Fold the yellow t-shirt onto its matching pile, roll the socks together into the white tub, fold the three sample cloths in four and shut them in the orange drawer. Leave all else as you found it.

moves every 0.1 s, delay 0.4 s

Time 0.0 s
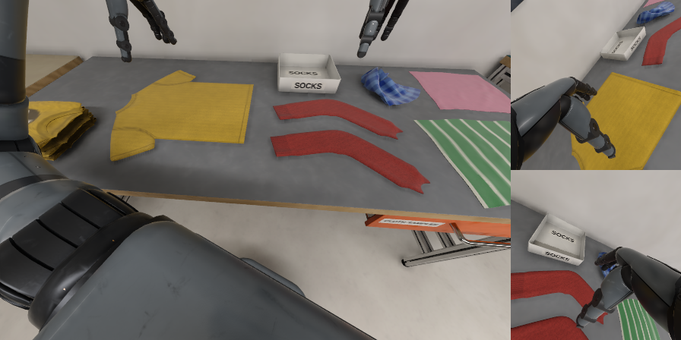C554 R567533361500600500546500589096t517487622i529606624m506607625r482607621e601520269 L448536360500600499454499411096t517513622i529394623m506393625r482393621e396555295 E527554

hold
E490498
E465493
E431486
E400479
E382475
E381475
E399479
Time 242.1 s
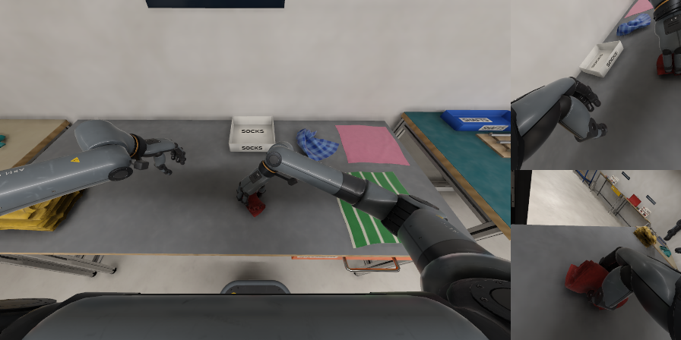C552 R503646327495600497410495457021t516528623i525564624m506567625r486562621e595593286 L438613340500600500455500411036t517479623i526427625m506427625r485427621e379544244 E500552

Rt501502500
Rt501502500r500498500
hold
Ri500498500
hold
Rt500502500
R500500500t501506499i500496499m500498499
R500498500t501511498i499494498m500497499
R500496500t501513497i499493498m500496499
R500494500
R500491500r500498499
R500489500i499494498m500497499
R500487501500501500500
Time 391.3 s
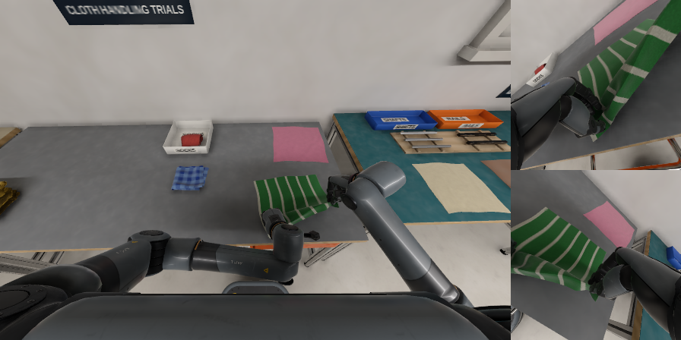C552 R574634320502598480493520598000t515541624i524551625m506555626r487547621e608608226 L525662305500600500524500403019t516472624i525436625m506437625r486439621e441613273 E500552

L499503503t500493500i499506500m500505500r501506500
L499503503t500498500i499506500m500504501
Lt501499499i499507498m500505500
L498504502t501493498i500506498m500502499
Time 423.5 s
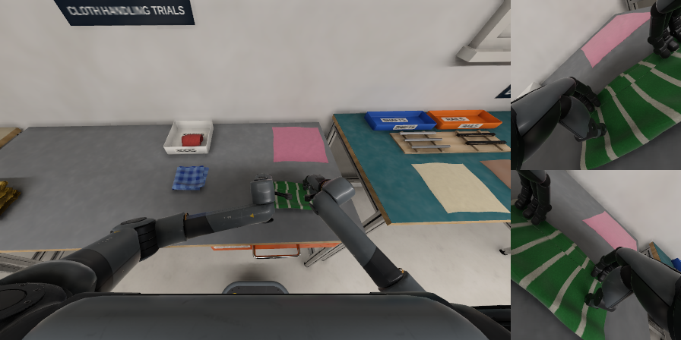C552 R565660344500600503492497600035t517521624i526572624m506573624r485573621e599614235 L519662344501600502494503400034t516478623i526427625m506428624r485427621e435608280 E500552

Rt500501500 Lm500500501
R500505500i500501501 Lt500502501
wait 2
Ri500501500
Rt500498500i500504500m500502501r500502500 Lt501505500i500498500m500497500r500498500
R501505501t500492500i501510500m500509501r499508500 L500505501t501511500i501492501m500490500r499492500
R501505503t500484499i502518499m500516500r499513500 L500505503t501519499i501484500m500483499r499487500
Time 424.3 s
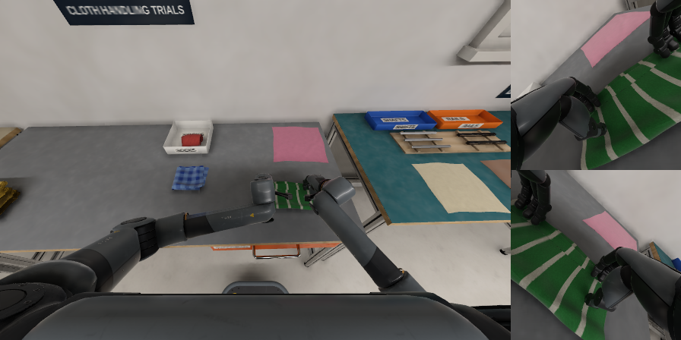C552 R564660344500600503492497600035t517521624i526572625m506573624r485573621e599614234 L518662343500600502494502400034t517478624i526428625m506428625r485427621e435608280 E500552

R500505504t500476499i502524498m500523499r499515500 L500505503t501526498i502478499m500477498r499484500
R500505503t500470498i503528497m500528498r498517500 L500505503t500533497i503472498m500473498r499484500
R500505503t501469495i503529494m500531496r498517500 L500505503t501533495i502475497m500476498r498483500
R500505502t501471492i501513498m500527496r499513500 L500504503t501527491i501491499m500488500r499485500
R500503502t501481491i500499501m500505500r499508500 L500502503t501517491i500499500m500498501
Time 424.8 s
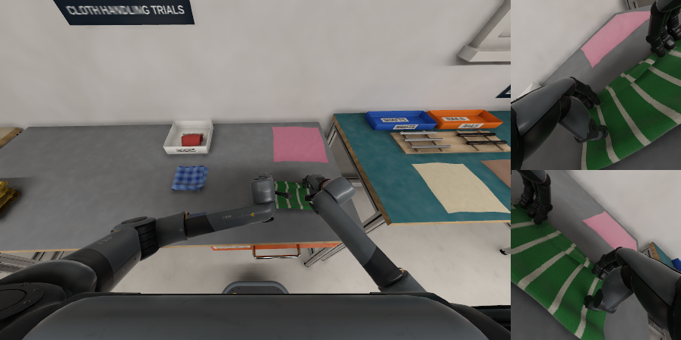C552 R565660344500600503492497600052t517514623i527583625m506581624r484583621e599614235 L518662344500600502494502400052t518486623i527418625m506416624r484417621e435608280 E500552

R500502503t501490494m500494503r499506500 L501502503t500509494i500503501m500503502r500495500
R499502503t500504501m500490503 L501502503t499490505
R499503503t499513507i500499501m500493502 L500503503t499485508
R500504503t499514507m500493502 L500504503t499486507m500501501
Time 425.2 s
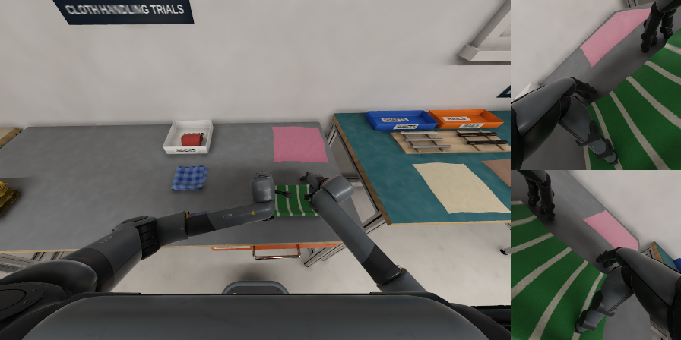C552 R564661345500600502492498600096t517478618i530612621m506618621r482602621e599614235 L518663345500600501494501400096t518525617i529393623m506390623r482396621e435607279 E500552

R500505503m500493502 L500505504t499492503
R500506503t500509503m500494502 L500505504t500492503
R500506503t500508503m500494502 L500505504t500491503
R500507503t501508503 L500505505t501491503
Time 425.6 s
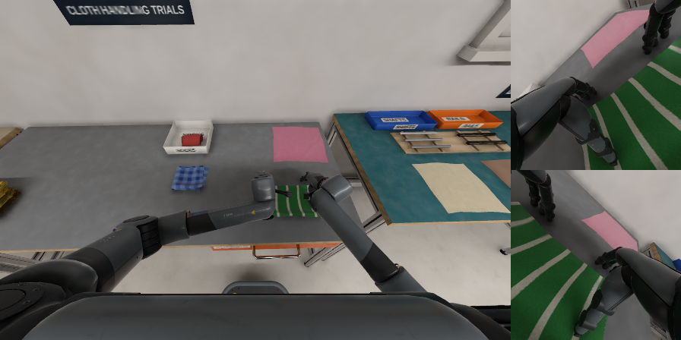C552 R564661347500600503493497600096t517479619i529607623m506610623r482607621e598615237 L519663347500600503494503400096t517520619i529394623m506393624r482393621e436607280 E500552

R500507503t501508503 L499505505t501491503
R500507503 L499506505t501492503m500499500
R500507504t501507502m500499500 L499506505t501492503
R500506504t501507502 L500505505
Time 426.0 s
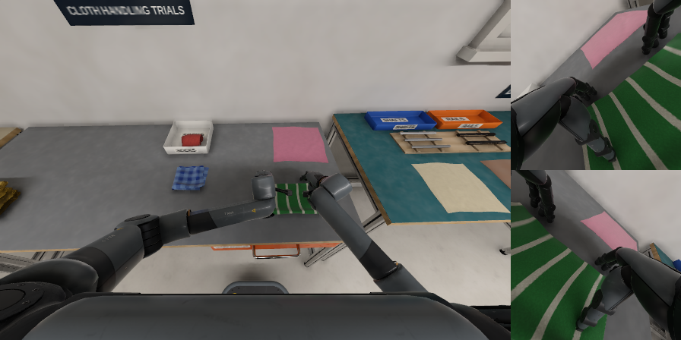C552 R564661349500600503493497600096t516484621i529606623m506606625r482607621e598615239 L519663348500600502494502400096t516516621i529394623m506394625r482393621e437607281 E500552

R500506504m500502500 L500505505m500499500
R500506504m500504500 L500505505t501492503m500499500
R500506504m500505500 L499505505
R500506504t501504501 L499505505t502492503m500499500
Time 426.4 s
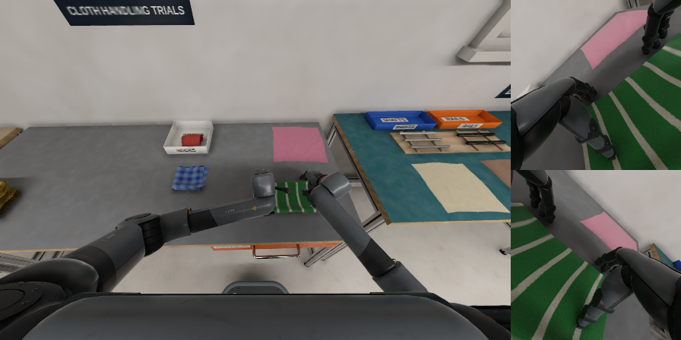C552 R564661350500600503493497600096t517487622i529606623m506602625r482607621e598615240 L519663349500600501494501400096t516514621i529394623m506394625r482393621e437607282 E500552

R500505504m500503499 L499505505
R501505504t501504501m500503499 L500505505
R501505504t501503501 L500505505
Rm500501500
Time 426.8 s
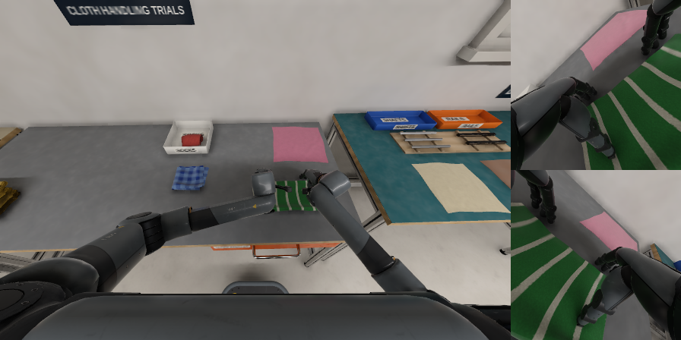C552 R564661351500600502492498600096t517489622i529606623m506606625r482607621e598615241 L519663351500600501494501400096t517513622i529394623m506393625r482393621e438607283 E500552

hold
R500505501
Rm500499500
Rt501505501
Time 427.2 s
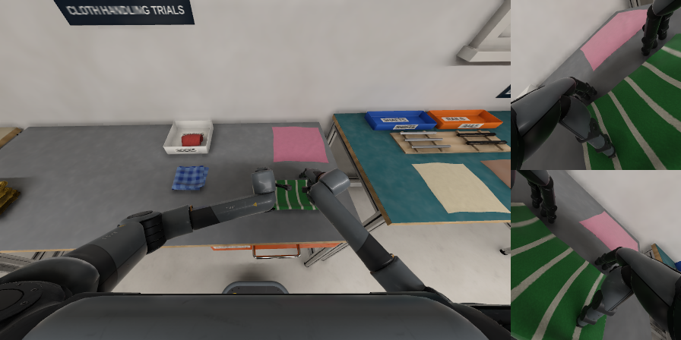C552 R564661352500600502492498600096t517487622i529606623m506609624r482607621e598615243 L519663352500600501494501400096t517512622i529394623m506393625r482393621e439606283 E500552

Rt501506501 Lt501494502
Rm500499501 Lm500501500
Rt501506501
Rm500498501
Rt500502500
Rt500501500
hold
Rm500498500
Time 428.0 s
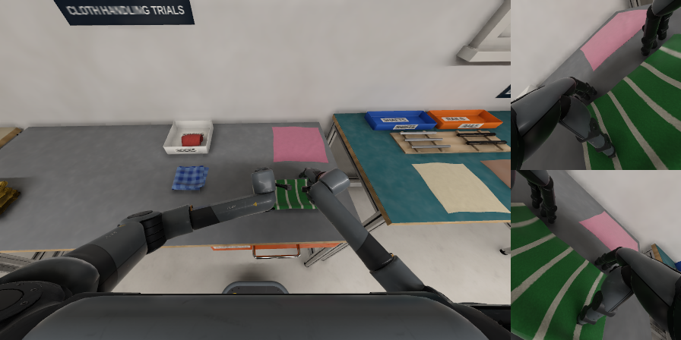C552 R564661352500600502492498600096t518491622i529606623m506608625r482607621e597615243 L519663352500600501494501400096t517512622i529394623m506393625r482393621e439606283 E500552

hold
Lt500495501
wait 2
Lm500499500
hold
Lt501495502
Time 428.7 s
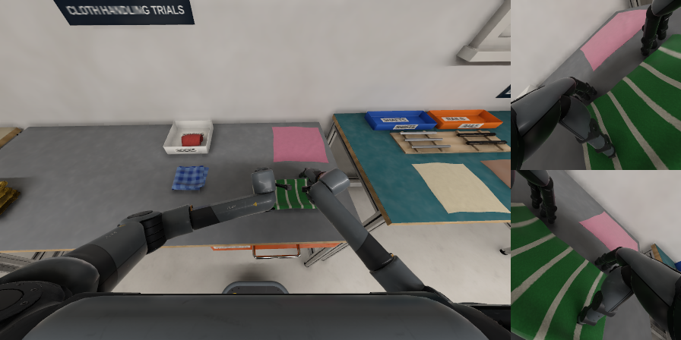C552 R564661352500600502492498600096t517490622i529606623m506607624r482607621e597615243 L519663352500600501494501400096t517513622i529394623m506393625r482393621e439606283 E500552

Rm500498501
hold
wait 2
Lm500501500
hold
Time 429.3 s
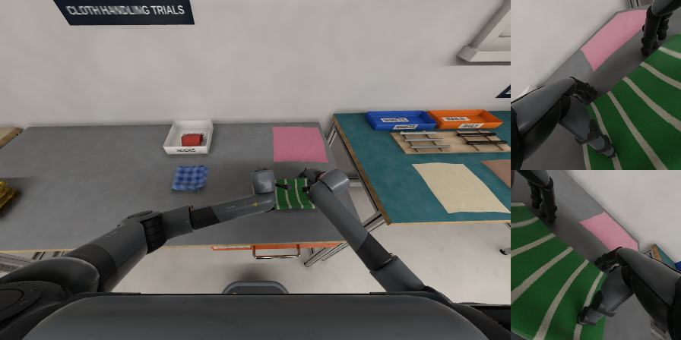C552 R564661352500600502492498600096t517490622i529606623m506607624r482607621e597615243 L519663352500600501494501400096t517512622i529394623m506392625r482393621e439606283 E500552

Lt501496501
Rm500498500
hold
Lt501496501
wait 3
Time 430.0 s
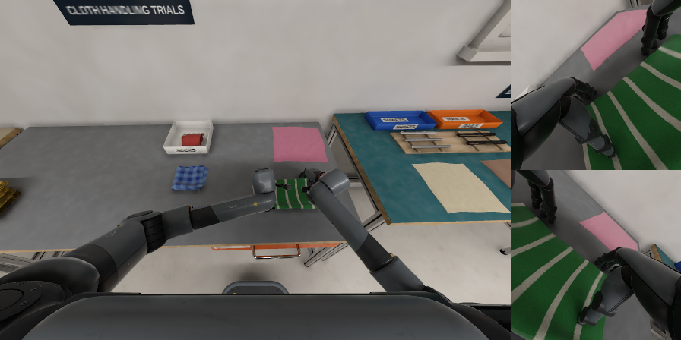C552 R564661352500600502492498600096t517490622i529606623m506607625r482607621e597615243 L519663352500600501494501400096t517512622i529394623m506393625r482393621e439606283 E500552

hold
Lt501495502
hold
Lt501494502
Rt500502500
hold
Rt500502501 Lt501495501
hold
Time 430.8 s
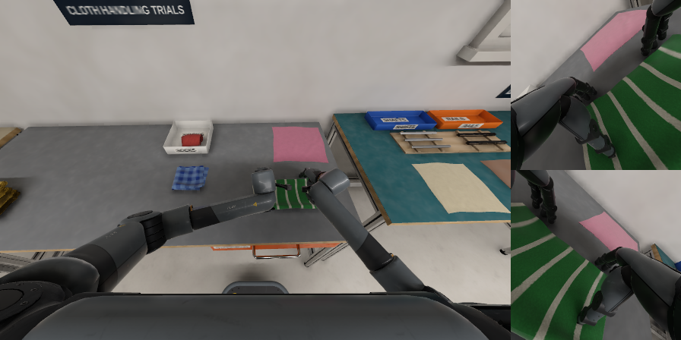C552 R564661352500600502492498600096t517490622i529606623m506607624r482607621e597615243 L519663352500600501494501400096t517512622i529394623m506393625r482393621e439606283 E500552

Rt500503501
Rt500502500
R501501499m500499501 L499500501
R501495499 L499494501t501494502
R501488500t500502501 L500488501t501495501
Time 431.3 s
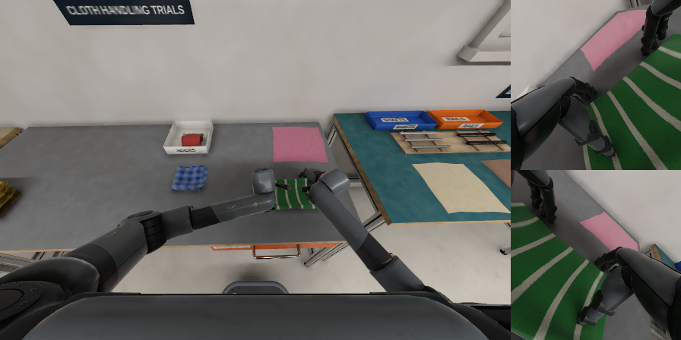C552 R564661352500600502492498600096t517490622i529606623m506607624r482607621e597615243 L519663352500600501494501400096t517512622i529394623m506393625r482393621e439606283 E500552

R500484500t500498501m500501500 L500483499t500501500
R500487500t500496500m500501499 L500486499t499505499
R500494500t500496499 Lt499506499
hold
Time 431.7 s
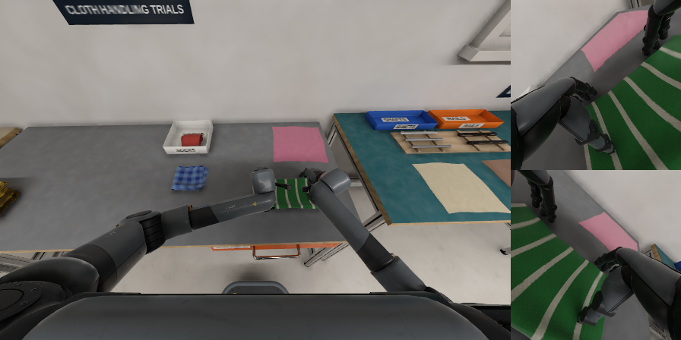C552 R564659351500600502492498600096t517492622i529606623m506606625r482607621e598615242 L519661351500600501494501400096t518508623i529394623m506393625r482393621e438606282 E500552

L500501500
hold
R500499499500499500500t500510502i500497501m500496500r500496500 L499499499500502500500t500495502i499508502m500503500r500503500
R503495499499497500500t500516502i499491501m500491500r501491500 L498495498500506500500t500489502i499514502m500509500r501509500
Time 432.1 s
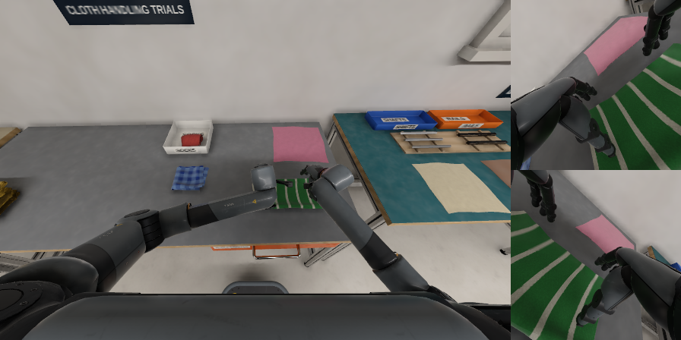C552 R564655352500600502492498600096t517488622i529606623m506607625r482607621e599614243 L519657352500600502494502400096t517512622i529394623m506393625r482393621e437605283 E500552

R507491499499494500500t500517501i499488501m500488500r501489500 L497492497499511500500t500487501i499515501m500512500r501512500
R508489499499492500500t500513500i499487500m500488500r501490499 L496491496499514500500t500488500i499511500m500512500r501511500
R508489498500492500500t500512500i499488500m500488500r501489500 L496491496500514500500t500490500i499509500m500512500r501512500e482490504
R508488499500492500500t499514500i499488500m500488500r501489500 L497491496500514500500t500488500i499510500m500512500r501512500
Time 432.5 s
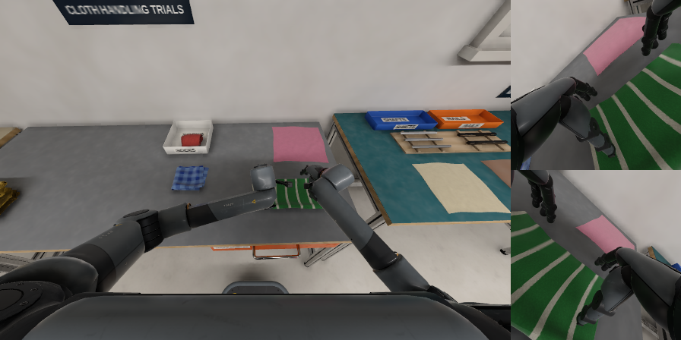C552 R564655351499600502491498600095t517493623i529604624m506604624r482605622e599614242 L519657351500600502492502400096t517510623i529399625m506395625r482395621e437605283 E500552

R508489498499492500500t499510500i499488500m500488500r501488500 L497493496499514500500t500486500i499510500m500512500r501511500
R507489499499492500500t500506500i499488500m500488500r501489500 L497494496499514500500t500489500i499510500m500512500r501512500
R507490499499491500500i499494500m500489500r501488500 L497495497499514500500t500490500i499511500m500512500r501512500
R508490498500491500500t500502500i500495500m500495500r500495500 L497496497499515500500t500491500i499506500m500507500r501511500
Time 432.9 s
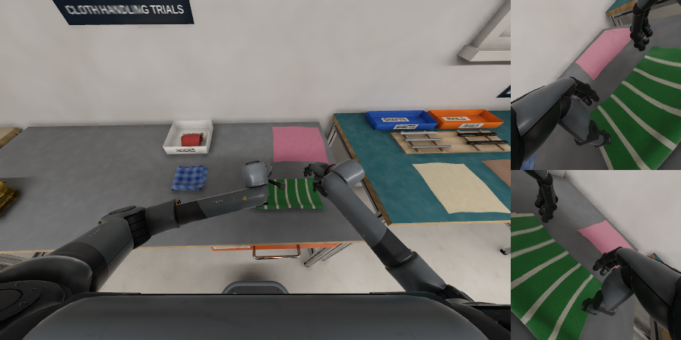C552 R567650351500600501480499598061t517511624i527587625m506589624r484590621e604611243 L517653350500600501472501404065t517494624i527415625m506411625r484411621e430602284 E500552

R508490498500492500500t500502500i500497500m500497500r500495500 L497496496500515500500t499498500i500505500m500505500r500506500
R507490498500492500500 L497498496500515500500t500497500m500504500r500503500
R506490498500491500500t501512498i499493499m500495499 L498499496499515500500t500498499i500503499m500502499
R507491498500491500500t500503500i500498500m500499500 L498500497499515500500t501491498i500505498m500503499
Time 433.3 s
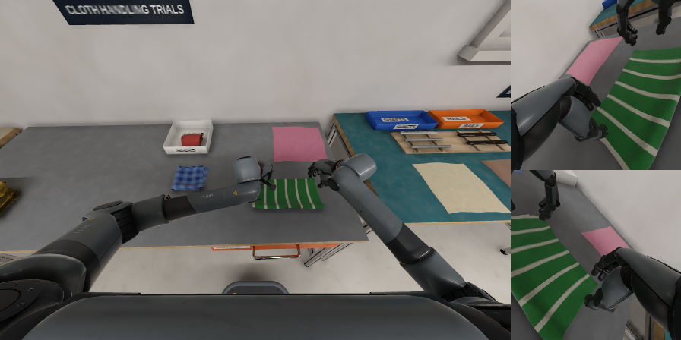C552 R571646350500600500467500595039t517519624i526575625m506574624r485576621e610606244 L516650348500600500452500412037t517480624i526428625m506426625r485426621e424598285 E500552

R507491498499491500500t500499500i500501500 L498500497500515500500t500498500i500501500m500501500e491485507
R507491498499491500500 L498501496500515500500t499501501i500498501
R507491498500491500500 L497502497500515500500t499503501i500497501
R507492498500491500500 L498502497500516500500
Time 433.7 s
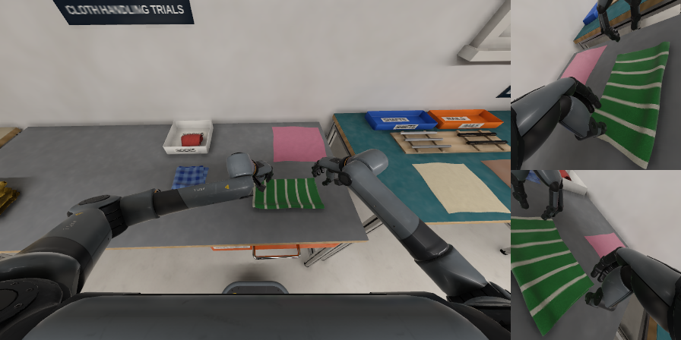C552 R574641349500600500456500590028t517526623i526570624m506571624r485573621e615602244 L515649346500600500433500425028t517476623i525432625m506431624r485431621e419594286 E500552

R507491498500490500500t500499500 L498503496499516500500
R506492498500490501500 L498504497499516500500
R507492498500491501500 L498505497500516500500
R507492497500491500500 L499505497500516500500
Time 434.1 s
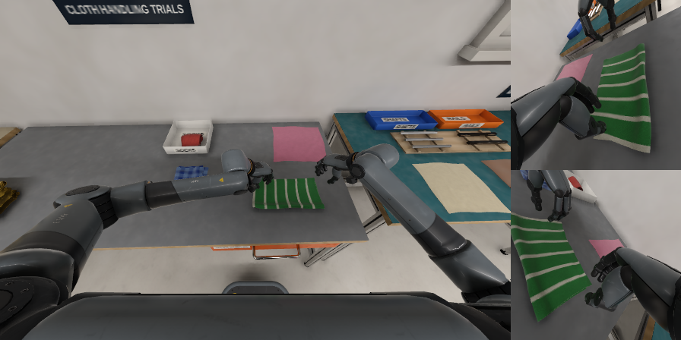C552 R577637348500600500444500583033t517522623i526572625m506572624r485572621e618597245 L514650345500600500418500442027t517475624i525431625m506431625r485431621e416587289 E500552

R506492497500490500500 L499506496500516500500
R506492498499490500500 L498507496499517500500
R506492498499490500500 L498509497499517501500
R506493498500490500500 L499509497500517501500e509492509
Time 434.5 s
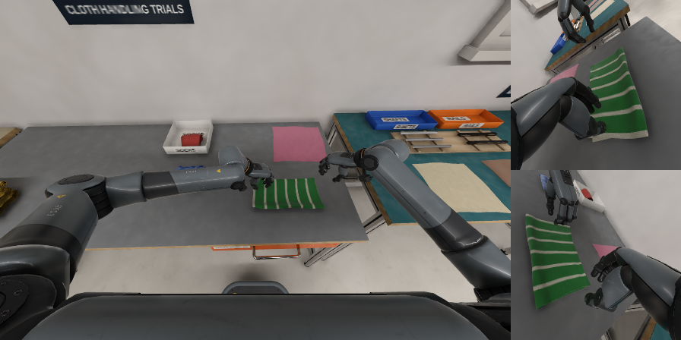C552 R580634347500600500432500574034t517522623i526572625m506572624r485572621e621593245 L513652343500600500407500464027t517475624i526431625m506431625r485431621e415581292 E500552

R506494497500491500500 L500508497500516500500
R503496498500494500500 L500504498500510500500
L500501499
L499500500500500500500
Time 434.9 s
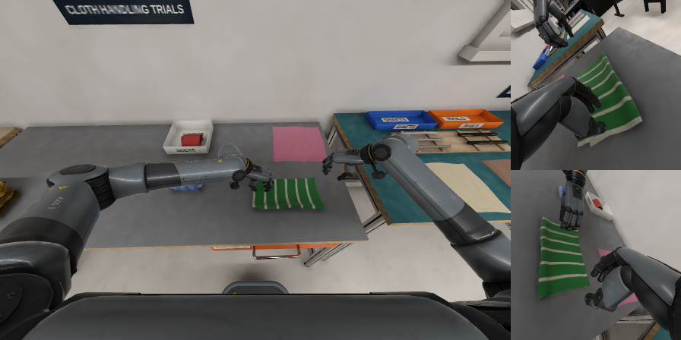C552 R582631346500600500422500562034t517521623i526572625m506572624r485572621e623590247 L512655342500600500401500488027t517475624i526431625m506431625r485431621e417577296 E500552

R500500500
L500501500
L499503500
L498506500
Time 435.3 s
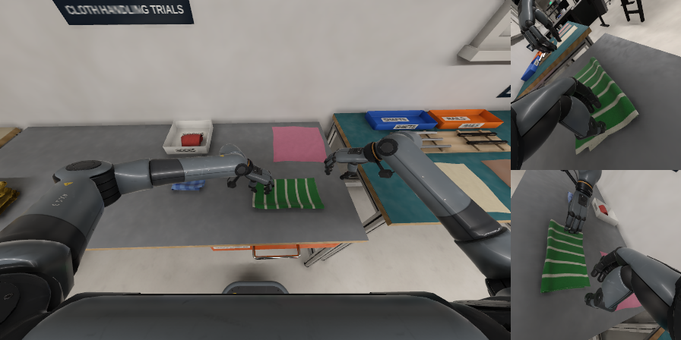C552 R583629346500600500417500556034t517521623i526572625m506572624r485572621e624589248 L512657342500600500400500500027t517475624i526431625m506431625r485431621e419576298 E500552

L498508500
L498507500
hold
hold
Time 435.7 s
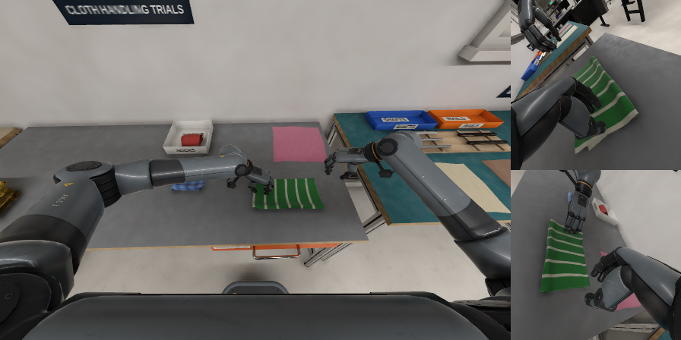C552 R583629346500600500418500557034t517521623i526572625m506572624r485572621e624589248 L512658342500600500400500500027t517475624i526431625m506431625r485431621e419577298 E500552

L500500500
L500502500500499500500
L500504500
L500506500
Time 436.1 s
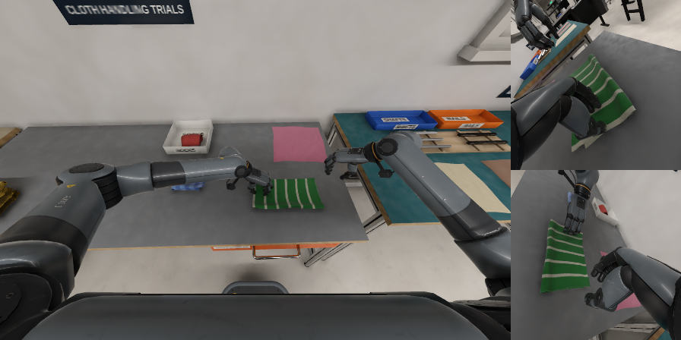C552 R583629346500600500418500557034t517521623i526572625m506572624r485572621e624589248 L511660342500600500400500500027t517475624i526431625m506431625r485431621e420578297 E500552

L500507500
L500507500
L499507500
hold
L499505500m500499500
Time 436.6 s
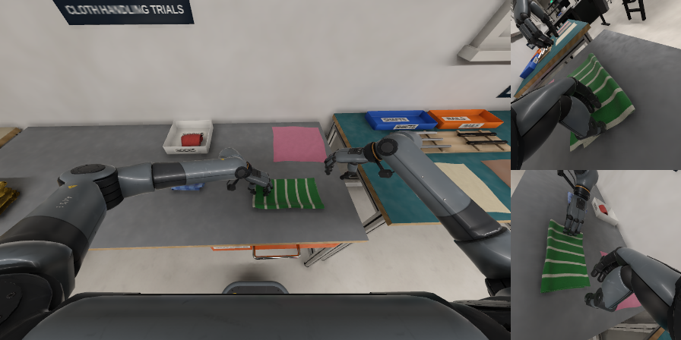C552 R583629346500600500418500557034t517521623i526572625m506572624r485572621e624589248 L511662342500600500400500499027t517475624i526431625m506431625r485431621e420579297 E500552

L499504500i500499500
hold
hold
L499503499
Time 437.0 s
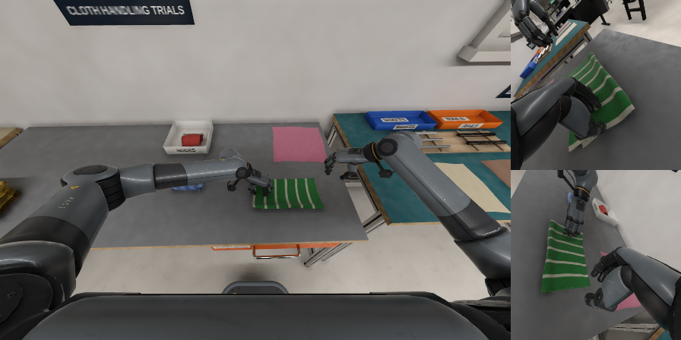C552 R583629346500600500418500557034t517521623i526572625m506572624r485572621e624589249 L511663343500600500400500499027t517476624i525432625m506432624r485431621e421580298 E500552

hold
Lt501500500
hold
R500500500
hold
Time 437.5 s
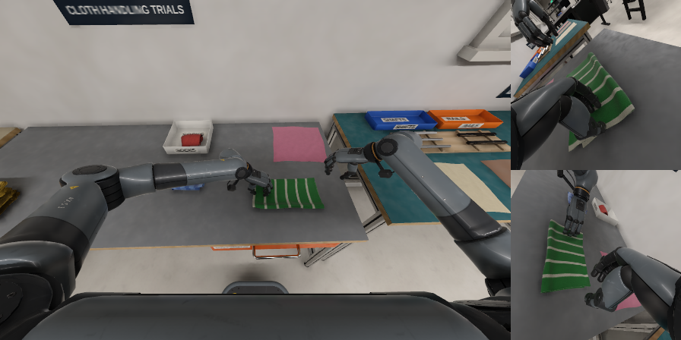C552 R583629346500600500418500557034t517521623i526572625m506572624r485572621e624589248 L511662342500600500400500499028t517475624i526431625m506431624r485431621e420579297 E500552

hold
L500503500t500497500i500503500m500503500r500504500
L501503500t500495500i500505500m500505500r500506500
hold
L501503499t500495500i500505500m500505500r501506500
L502503499t500495500i500505500m500505500r500506500
L502504499t500495500i500505500m500505500r501506500
L502504500t501494500i499505500m500505500r501506500
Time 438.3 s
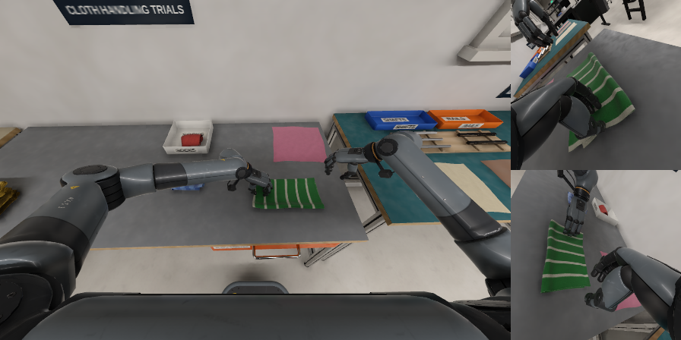C552 R583629346500600500418500557034t517521623i526572625m506572624r485572621e624589248 L512662342500600500400500499022t517473624i525434625m506434624r486435621e421579297 E500552

L501503500t501494500i499506500m500505500r501506500
L501503499t501493500i499506500m500505500r501506500
L501504499t500493499i499507499m500505500r501506499
L501504499t500492499i499507499m500505500r500506499
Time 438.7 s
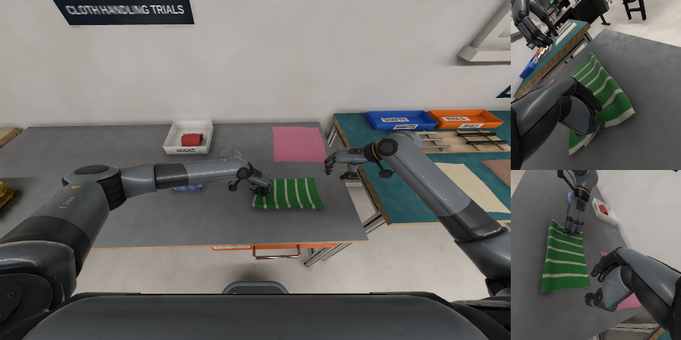C552 R583629346500600500418500557034t517521623i526572625m506572624r485572621e624589248 L512662342500600500400500499013t516470624i525439625m506440625r486442621e421580298 E500552

L501503500t501492499i499507499m500505500
L501503500t501498499m500505500r500502500
L501504500t501494498i500503499m500502499
Lt502486496i499507498m500503498
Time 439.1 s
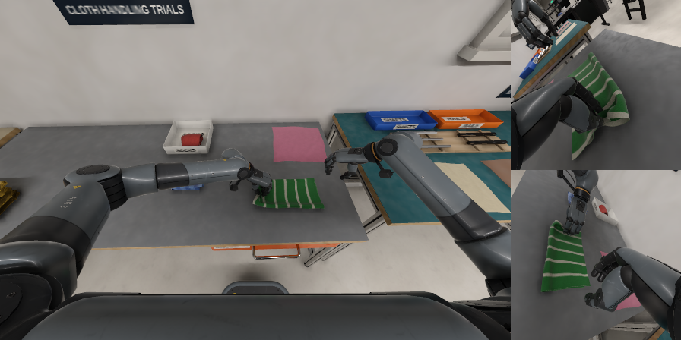C552 R583629346500600500418500557034t517521623i526572625m506572624r485572621e624589248 L513662342500600500400500499001t516464624i524445625m506446625r487450621e422580298 E500552

Lt503478493i499510496m500504497
Lt503476491i499512495m500506497
hold
hold
